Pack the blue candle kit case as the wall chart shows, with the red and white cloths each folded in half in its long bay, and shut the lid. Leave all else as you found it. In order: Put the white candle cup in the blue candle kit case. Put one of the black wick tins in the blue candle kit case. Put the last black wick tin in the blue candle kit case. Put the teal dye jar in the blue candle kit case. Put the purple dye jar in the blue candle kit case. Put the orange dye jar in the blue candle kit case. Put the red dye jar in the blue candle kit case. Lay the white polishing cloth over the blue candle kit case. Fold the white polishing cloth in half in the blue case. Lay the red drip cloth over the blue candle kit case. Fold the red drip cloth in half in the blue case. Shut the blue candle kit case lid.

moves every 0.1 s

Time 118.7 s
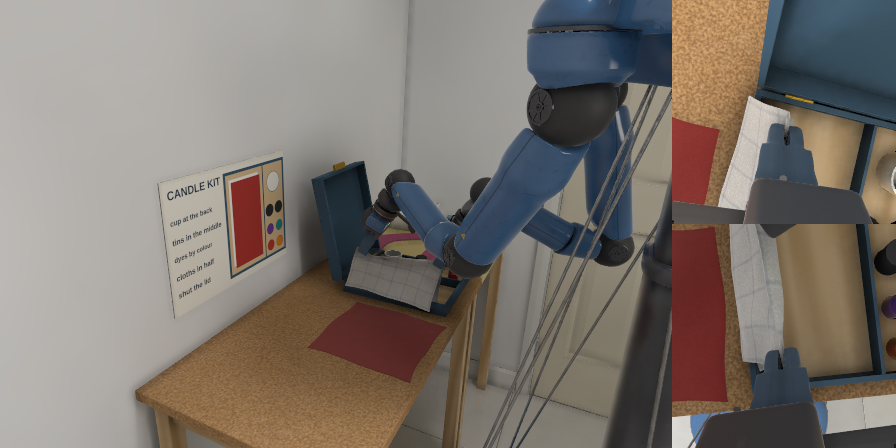C519 R568628532463590524543494590003e663604508 L520628555463590523542494590003e567592467

R507516511501501499500 L508515514501502500500
R508518513501502500500 L510517516501502500500
R509518514501502500500 L510518517502502500500
R509518514501501499500 L509518516
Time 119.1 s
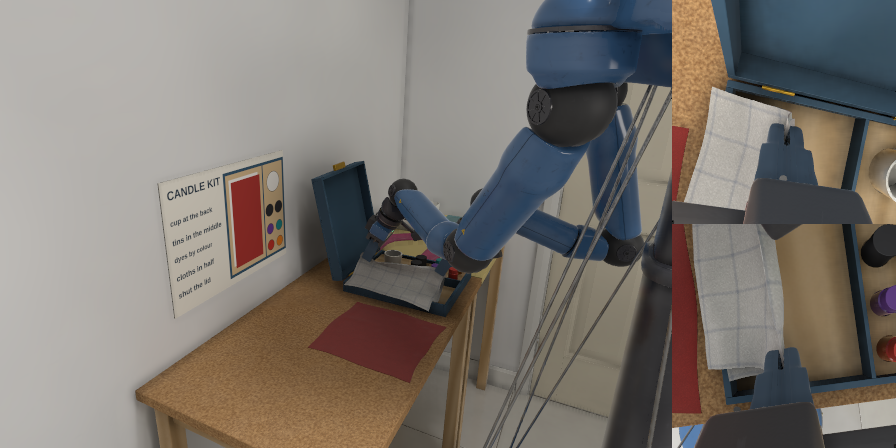C519 R570634537464590526545492589003e667602505 L523635561463590525544493589003e568590470

R509518514502501499500 L509518516501501499500
R508518514 L509517517502502499500
R508518514501502500500 L509518516
R509518514501502499500 L510518516501501499500
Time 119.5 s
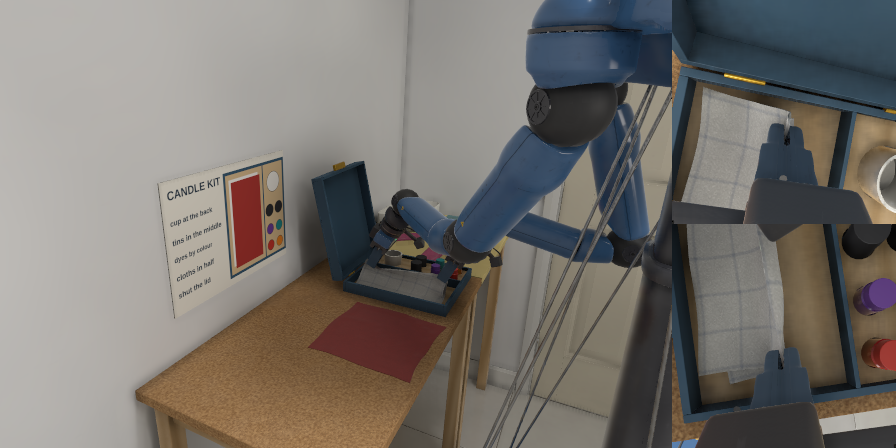C519 R574643544465590528547490588003e669601501 L527644569465589528546490588003e569587475

R509518514502502499500 L510518517501502499500
R508517514 L509517516502502499500
R506513511501501500500 L507513513
R505508507501501500513 L505508509501501500513
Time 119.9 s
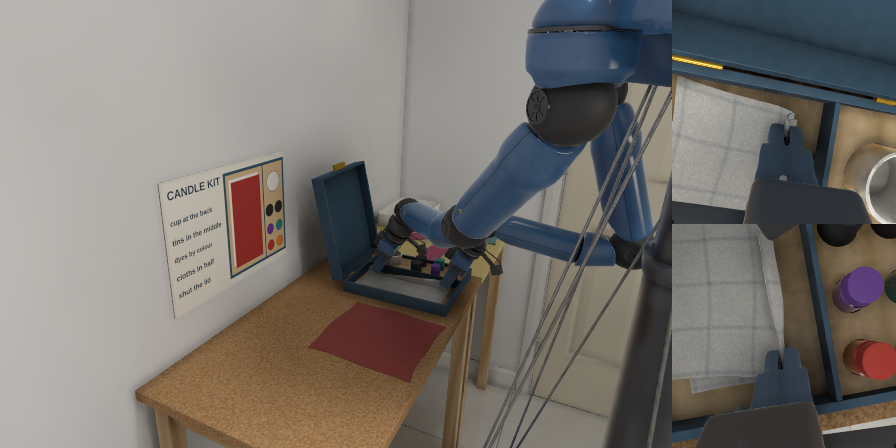C519 R578651550467589531548488587003e669601497 L531651575467589530548488587003e569581482

R503504503 L503504504
R501502501 L501502501
hold
hold
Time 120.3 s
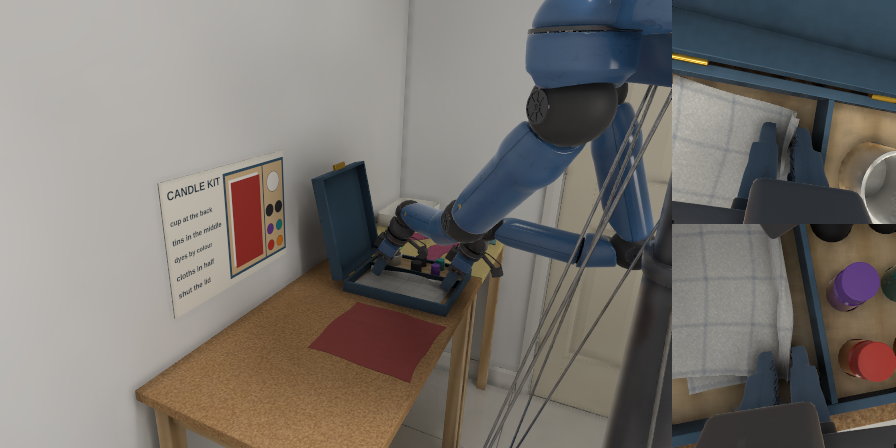C519 R578652551467589531549488587014e669601497 L532652577467589531549488587015e569579483

hold
hold
hold
R503491497 L503492497
R506482494 L506483494
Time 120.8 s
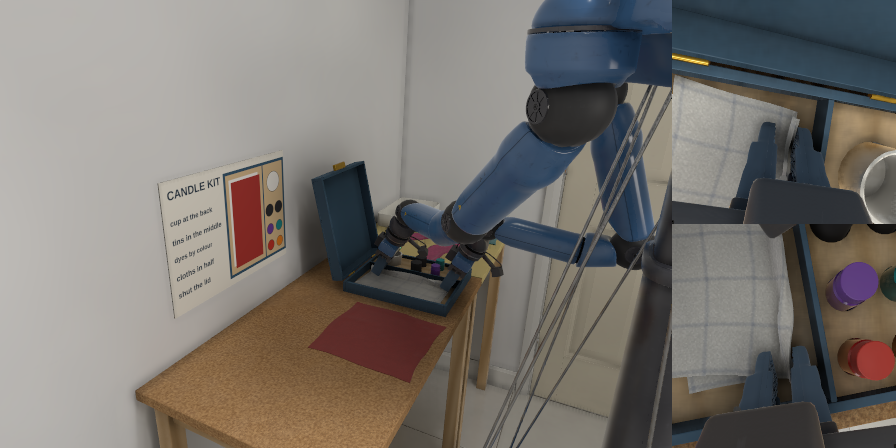C519 R579651550467589531549488586016e670601496 L532651576467589531549488587016e569581482

R507475488 L507475488
R506472484500499499532 L506471481500499500532
R502478485498493497500 L498477473498493497500
R498487489497487495500 L488487467497487495500
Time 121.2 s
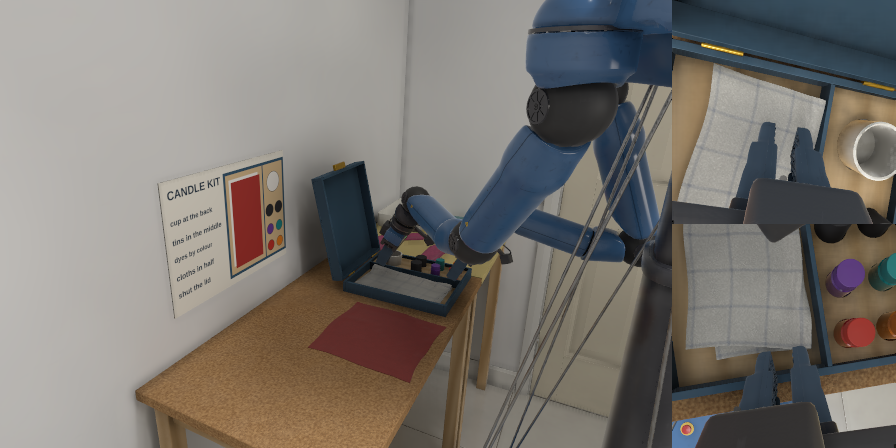C519 R581641545467590530547487588016e673599498 L535641570467589530547488587016e571588473

R493494490497484495500 L479495462497484494500
R488498489496484494500 L477499458496483494500
R485500488496484494500 L477500457496483494500
R485500487496483494500 L478500457496483494500
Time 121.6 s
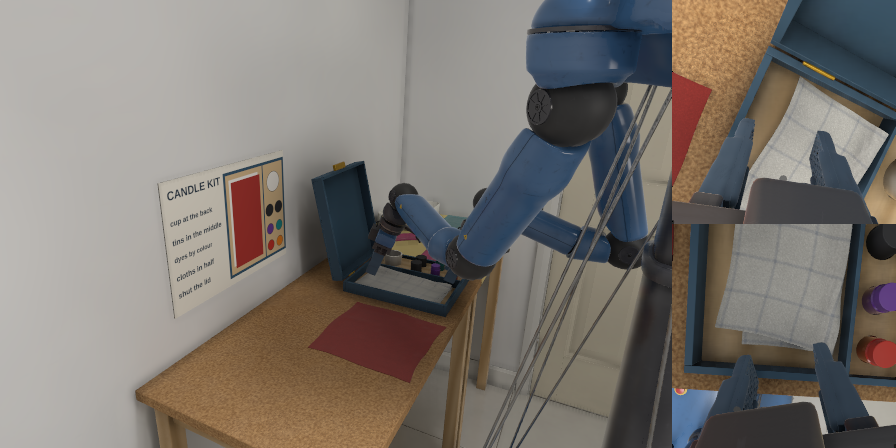C519 R577639540470594516521490597048e666602500 L525639551470594517521489597048e568593465

R485500487496483494500 L479500456496483495500
R483499488497483494500 L481500456496483495500
R482500488497484494500 L483501456496483494500
R482501487496484494500 L484501457496483494500
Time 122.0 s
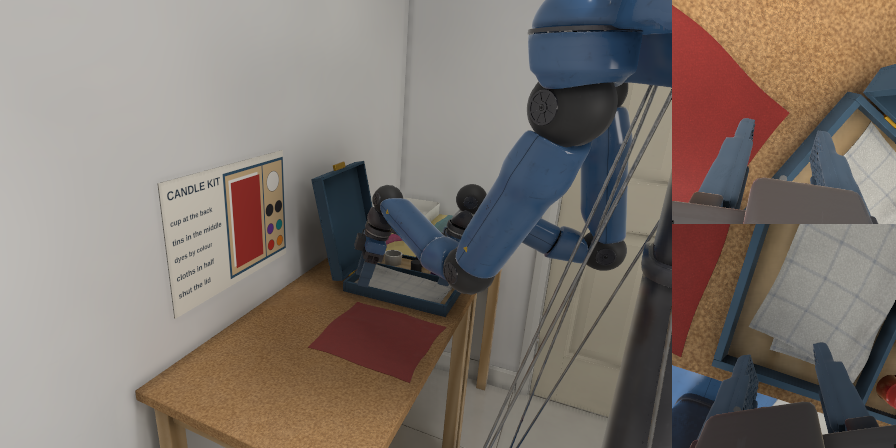C519 R570639534476597505494494600048e656605506 L517639531475597505494494600048e565597457

R482502486496483494500 L485502456496483494500
R482502487497483495500 L487502457496483494500
R484503490499484495500 L491503459498483495500
R485503493501483496500 L494502463501483497500
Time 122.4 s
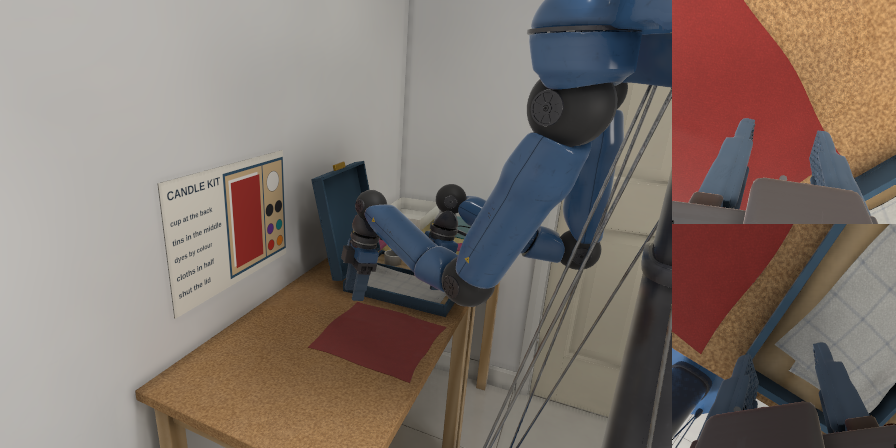C519 R562640529485599496469499595048e644607510 L512640512484599495469500595048e564599450

R485502494502483497500 L496503464502483497500
R485503494502483497500 L498503464502483497500
R484504494502483497500 L499503465502483497500
R483503493503483497500 L500504466502483497500
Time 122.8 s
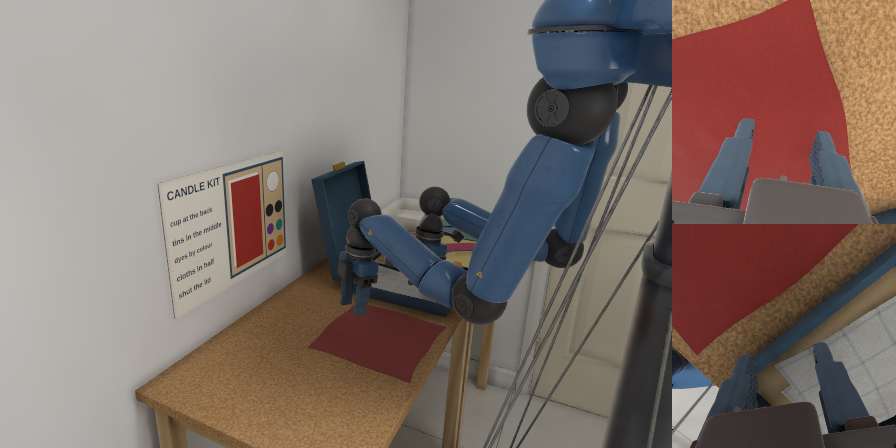C519 R555642526491599496445499584048e635607512 L511641497490599496445498584048e566603440

R482503492503482497500 L501505466502482496500
R482504491502482496500 L502504466503482496500
R481505491502483496500 L503504467503483497500
R481505490502484497500 L504505469502483497500
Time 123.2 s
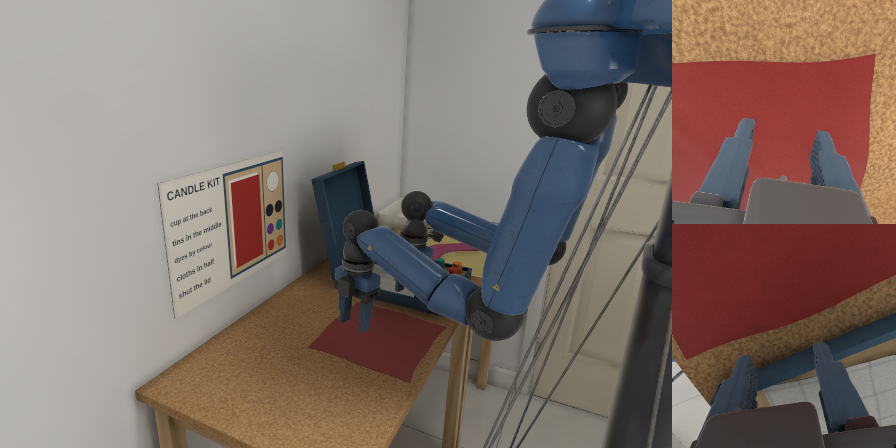C519 R547643522497600498425500566048e625605513 L511643482496600498425498566048e571605431

R484504491502486498500 L504504474501485497500
R487502493502489499500 L504503480501489498500
R492501496501493499500 L502501489501494499500
L501500497
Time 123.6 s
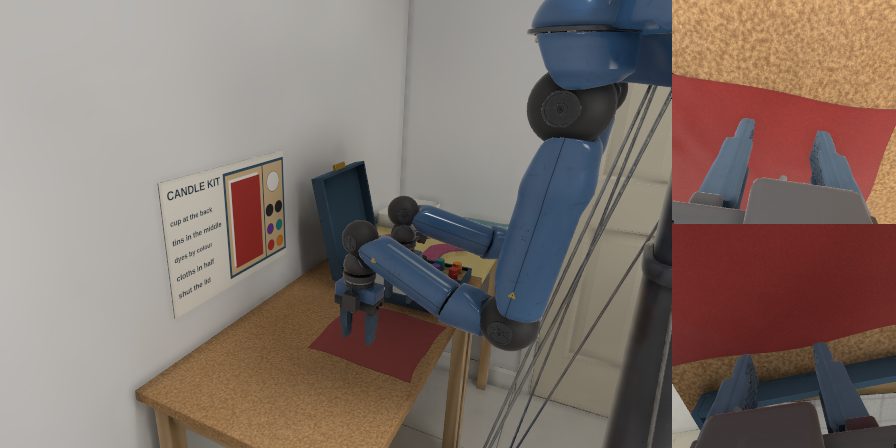C519 R541645519501600500414500552048e619604513 L513645473500600500414500552048e575606426

hold
hold
L500500500
hold
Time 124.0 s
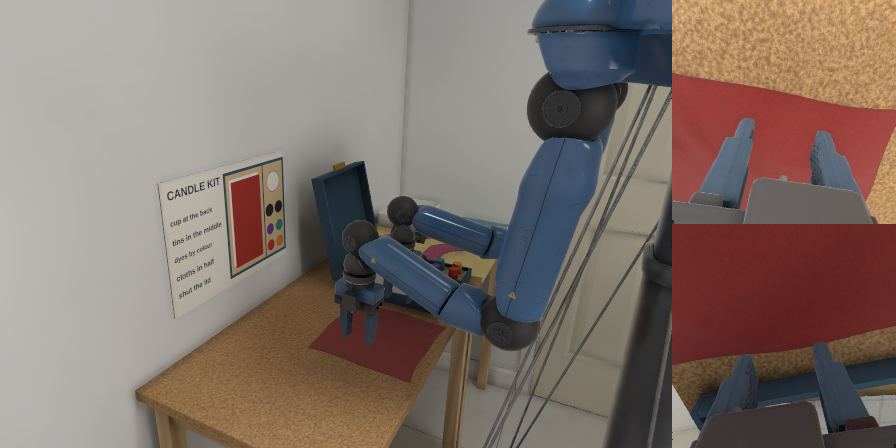C519 R541645519501600500414500552048e619604513 L513645473500600500414500552048e575606426

R505499503502500500465
R512499507505500499500
R522498513509499498500
R531497518512498497500
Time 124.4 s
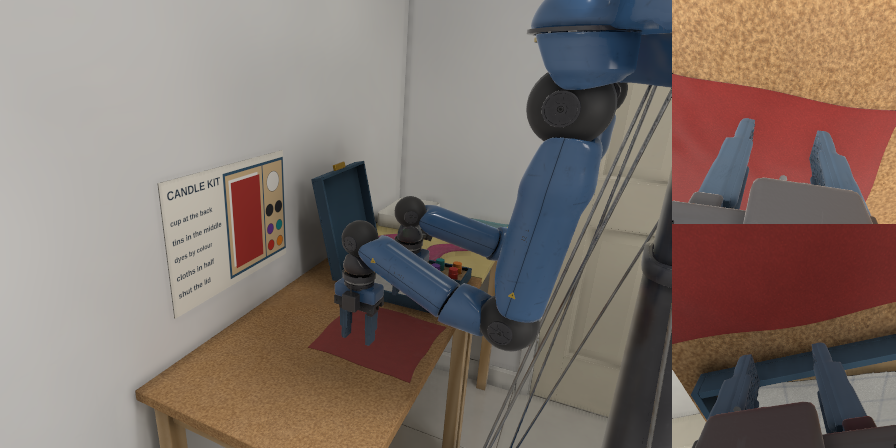C519 R546644522502600508414498551046e623605512 L513645473500600500414500552048e575606426

R534498520514497496500
R534499521516497495500
R528504518513498494500
R519512513507499493500
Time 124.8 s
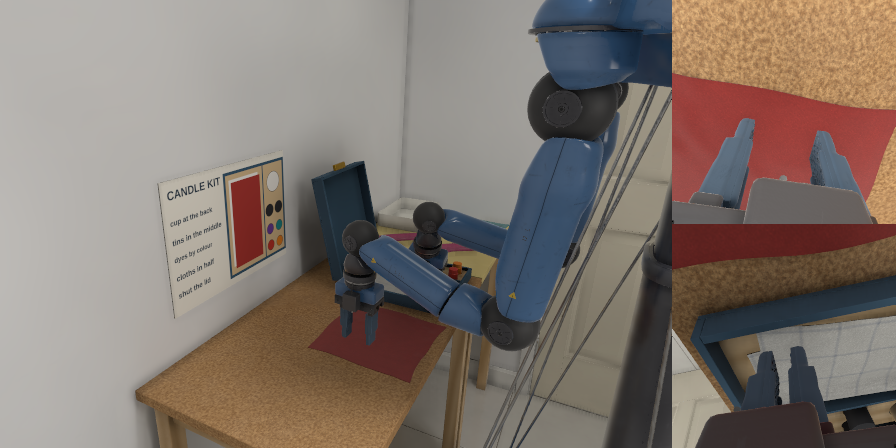C519 R561645532509595529412494547013e634606511 L513645473500600500414500552048e575606426

R510517508503499493500
R505516504501500494500
R501513502
R500511500500500499500
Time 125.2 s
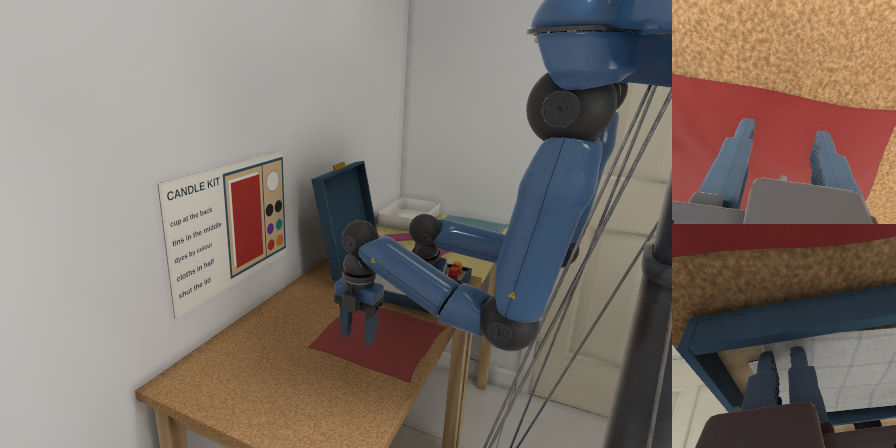C519 R563652533516594531411499546013e633606511 L513645473500600500414500552048e575606426

R500508500
R500505500
hold
hold
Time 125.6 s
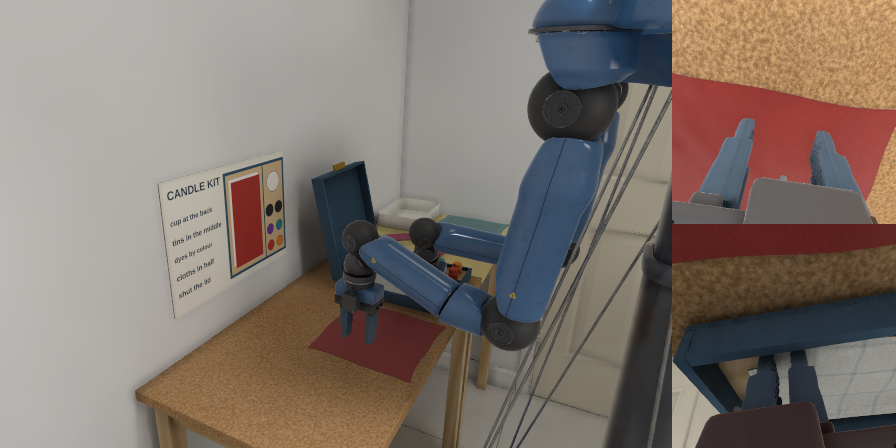C519 R563654533516594531411500546013e633606511 L513645473500600500414500552048e575606426

R503501502499499500500
R506501503499498500500
R508501504500498500500
R508501504500497500500
